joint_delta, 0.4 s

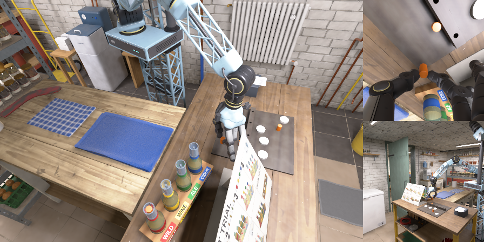R joints -66 57 18 77 -31 53 29, 275 769 98, 14 -6 -99, 37 93 0, 14, tips 0 -20 176, 30 100 174, 0 18 179, -30 104 173. Torso joints 648. Base. Camera 742 1009 776, -47 -48 -74, -65 76 -8

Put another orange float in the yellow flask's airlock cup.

R559410523570512521463486t500505498i500496502m500490496r500504498 T499 B500500500
